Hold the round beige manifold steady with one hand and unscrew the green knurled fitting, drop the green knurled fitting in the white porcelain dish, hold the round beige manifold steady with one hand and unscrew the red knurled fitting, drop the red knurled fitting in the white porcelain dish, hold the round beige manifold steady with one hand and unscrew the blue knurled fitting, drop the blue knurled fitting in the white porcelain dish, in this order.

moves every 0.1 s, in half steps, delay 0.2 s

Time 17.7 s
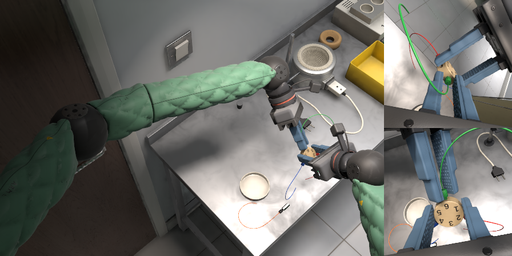C558 R559752384459570558582500557039e595738228 L558748386541570442452462421016e428678356

L497496497548576437500
L497496497548576437500e528514488
L497496497546578437500
L498494498548578437500
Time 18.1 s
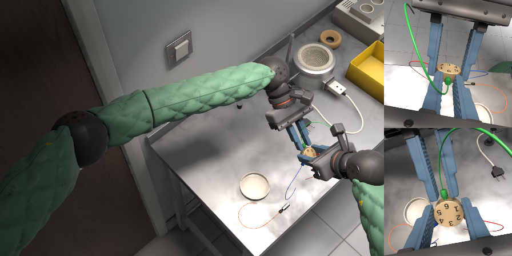C558 R559752384459570558582500557039e595738228 L558748386541570442411518458016e427682355

L497496497548576437500e530518487
L497496497542572440485
L497496497529548461500
hold
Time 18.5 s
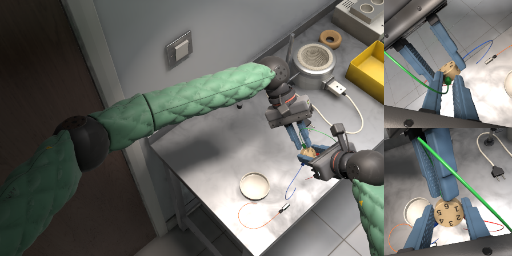C558 R559752384459570558582500557039e595738228 L558748386541570442423561519014e427685353

L498496498502502498500
L498496498497494503500
L497496497481468525500e528490496
L497496497464438551500
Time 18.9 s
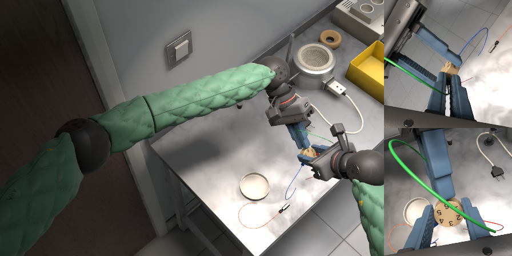C558 R559752384459570558582500557039e595738228 L558748386541570442428564527008e427686353

L498496498455422565500
L497496497451418568500e530484498
L497496497451418568500
R497496497502500500500 L497496497451418568500e530482498
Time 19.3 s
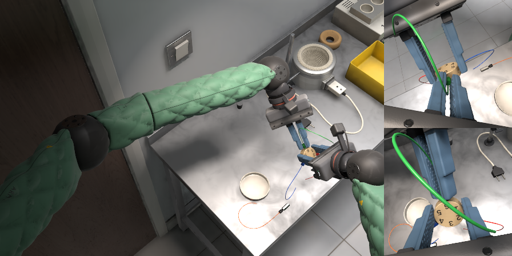C558 R559752384459570558582500557039e595738228 L558748386541570442409529470008e427682354

L498496498449418568500
R498496498 L498496498449416568500e530484496
L498496498451416568500
L497496497451418568500e530482498
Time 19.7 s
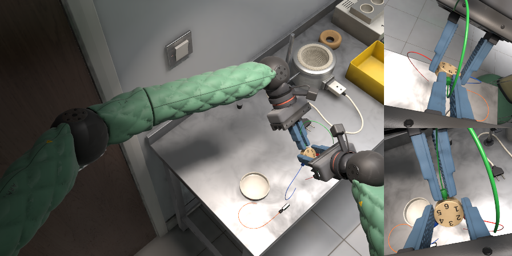C558 R559752384460570559582500557039e595738228 L558748386541570442444469423008e427679356

L497496497451418568500
L497496497449418568500
L497496497451420566500e533486493
L497496497451418568500
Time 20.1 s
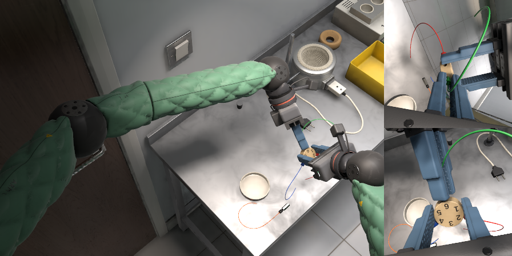C558 R559752384459570559582500557039e595738228 L558748386541570442517432429008e428674357

L497496497451418568500e536482494
L497496497449418568500
L497496497449416568500
L497496497451416568500e534486495
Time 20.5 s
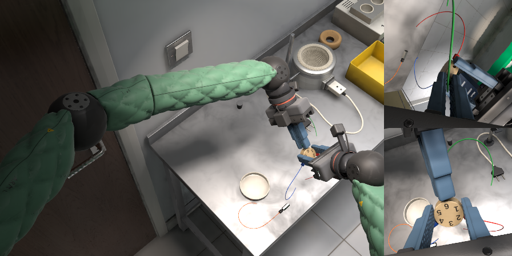C558 R559752384459570559582500557039e595738228 L558748386541570442578440483008e429669358

L495496497451418566500
L497496497451418566500e537484492
L497496497451418568500
L497494497451418568500
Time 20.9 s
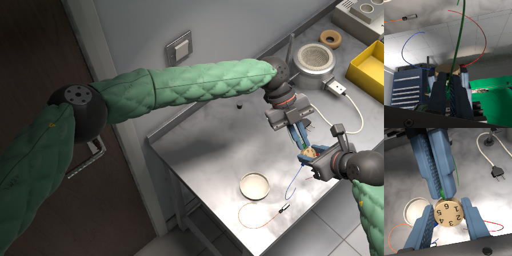C558 R559752384459570559582500557039e595738228 L558748386541570442586490549008e430664360

L497496497449418568500e538490488
L497496497448416570500
L497496497448414570500e543486489
L497496497450414570500
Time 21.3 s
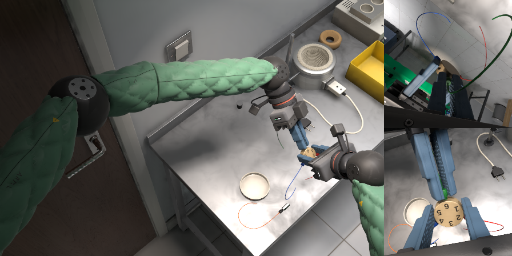C558 R559752384460570559582500557039e595738228 L558748386541570442535547581008e433658360

L497496497451416568514
L497496497463440549509
L497496497484474522500e534510487
L498496498497496505500
